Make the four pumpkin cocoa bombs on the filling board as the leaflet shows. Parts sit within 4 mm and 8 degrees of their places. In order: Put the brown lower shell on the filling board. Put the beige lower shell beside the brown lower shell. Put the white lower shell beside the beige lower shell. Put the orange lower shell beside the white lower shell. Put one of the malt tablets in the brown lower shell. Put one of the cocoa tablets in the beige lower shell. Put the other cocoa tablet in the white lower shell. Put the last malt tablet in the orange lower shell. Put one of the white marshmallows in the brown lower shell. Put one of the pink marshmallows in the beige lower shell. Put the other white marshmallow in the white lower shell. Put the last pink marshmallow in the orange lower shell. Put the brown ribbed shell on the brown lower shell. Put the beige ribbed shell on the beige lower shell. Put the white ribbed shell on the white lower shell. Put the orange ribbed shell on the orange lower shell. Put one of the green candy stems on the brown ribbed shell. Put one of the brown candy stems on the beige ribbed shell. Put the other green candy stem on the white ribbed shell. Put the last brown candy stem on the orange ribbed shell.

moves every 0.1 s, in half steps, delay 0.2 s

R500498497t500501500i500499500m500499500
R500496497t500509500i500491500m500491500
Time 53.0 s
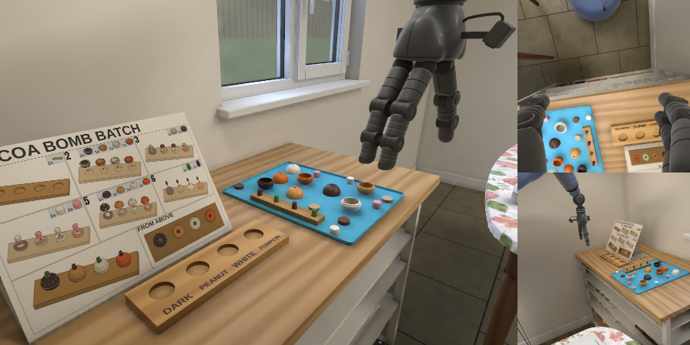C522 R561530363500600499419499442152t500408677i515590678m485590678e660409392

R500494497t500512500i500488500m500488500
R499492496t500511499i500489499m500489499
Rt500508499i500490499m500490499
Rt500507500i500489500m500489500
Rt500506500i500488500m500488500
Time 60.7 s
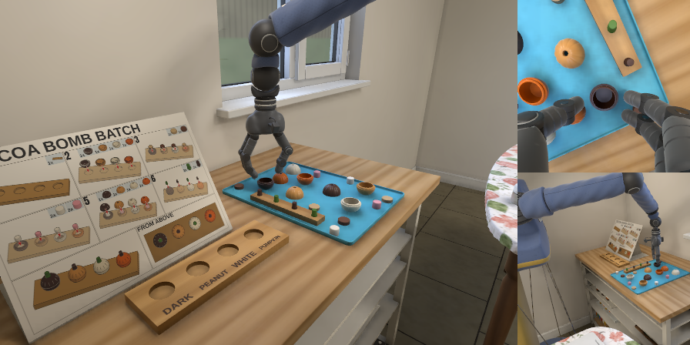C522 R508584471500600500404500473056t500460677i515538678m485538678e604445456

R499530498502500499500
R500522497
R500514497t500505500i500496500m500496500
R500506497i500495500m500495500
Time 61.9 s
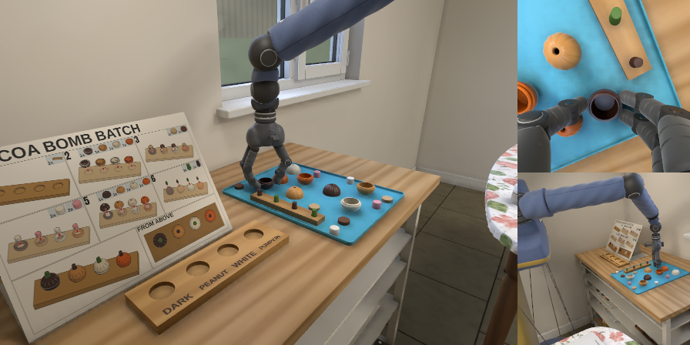C522 R508591471500600500404500473044t500466677i515532678m485533678e602451456

R498438471500498500500t500505499e499462496
R496426450500496500500e505456496
R492434425500494500500e501462494
R490450406499492498500e490468490
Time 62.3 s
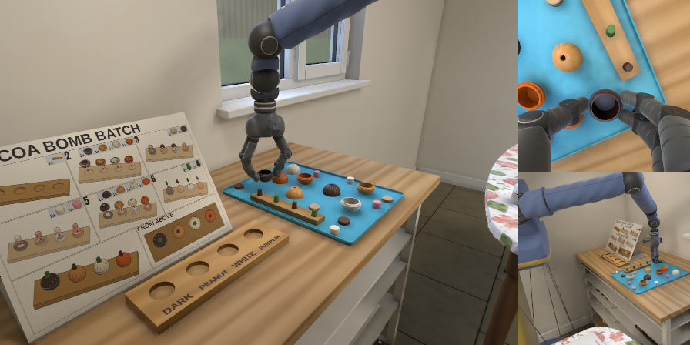C522 R508580466500600501404500471043t500467677i515532678m485533678e604442456

R489468395499492498500
R488480393499492498500
R491490391499492498500
R491494391499492498500e472498486
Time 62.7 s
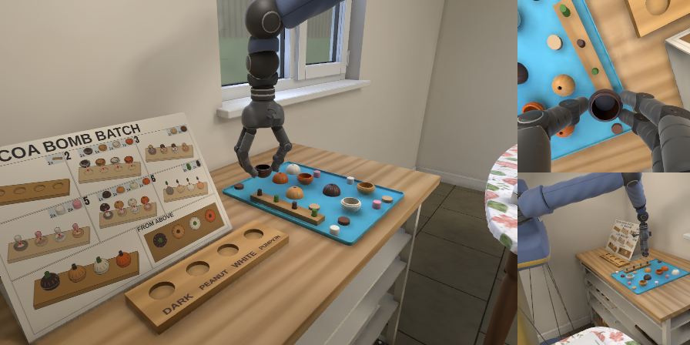C522 R505572445500600501406500466043t500467677i515532678m485533678e602436454

R490496389499492498500e464498483
R488498390500492500500e460502481
R488498390498490501500e460506481
R487498391497490500500e454510477
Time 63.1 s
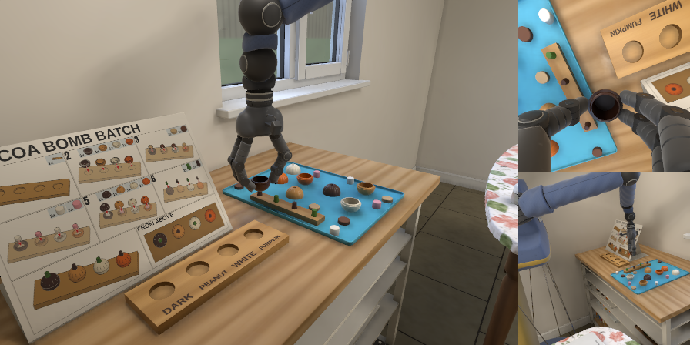C522 R503572422500600501408501460043t500467677i515532678m485533678e595435450

R479498392499492498500e448506472
R473500394500492500500e441510467
R465498396500492500500e438508462
R457498399499492498500e434510458
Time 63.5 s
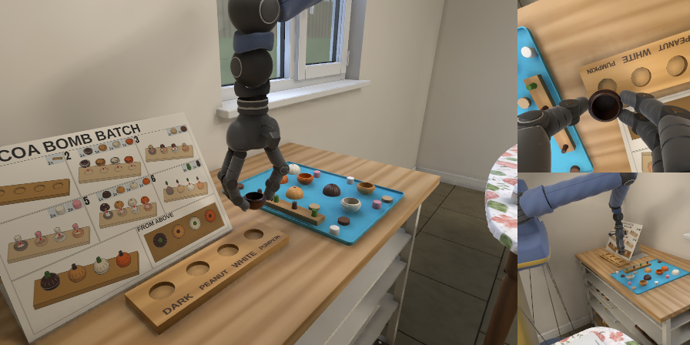C522 R499572399500600501411500454043t500467677i515532678m485533678e583436444

R445498406499490498500e429512451
R435498413498490501500e426514444
R421498425498492501500e424514438
R413500436500492500500e427514435
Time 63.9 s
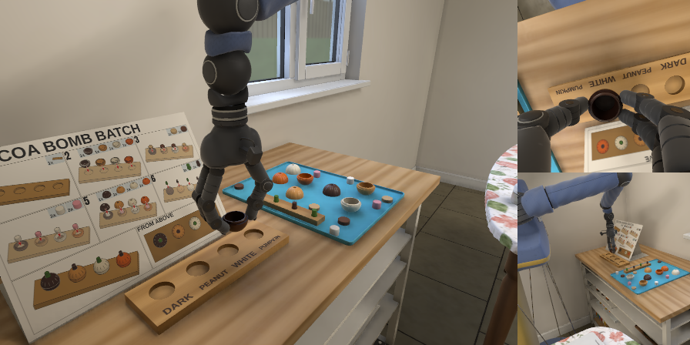C522 R488572379501600500414501448043t500467677i515532678m485533678e568437433

R407500446501492502500e429514431
R407504448501494502500e430522430
R413510456500494503500e438522434
R428518462e449524441
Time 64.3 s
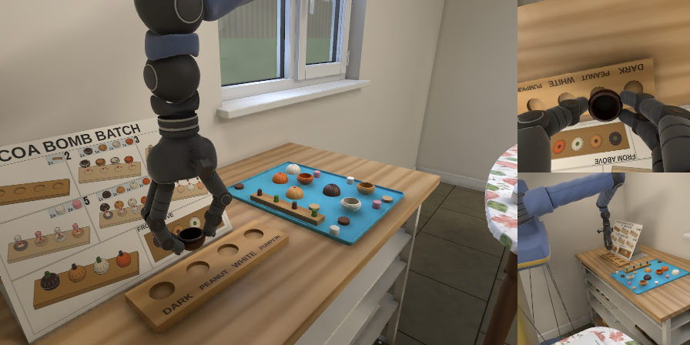C522 R466573366501600500418501443043t500467677i515532678m485533678e552440418

R456524479501498502500e466532463
R483524491e483530485
R497516500e496516498
hold
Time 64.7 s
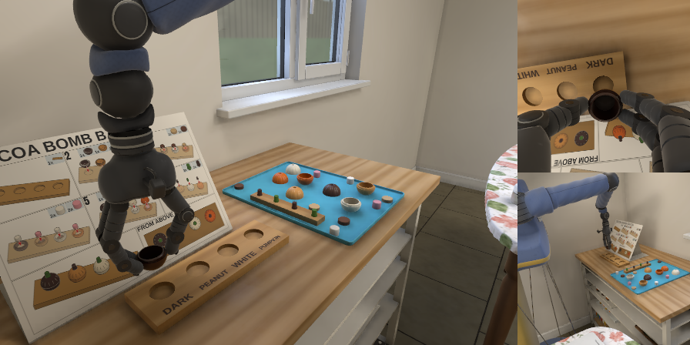C522 R457579362501600500418501442043t500467677i515532678m485533678e544445408

hold
hold
hold
hold
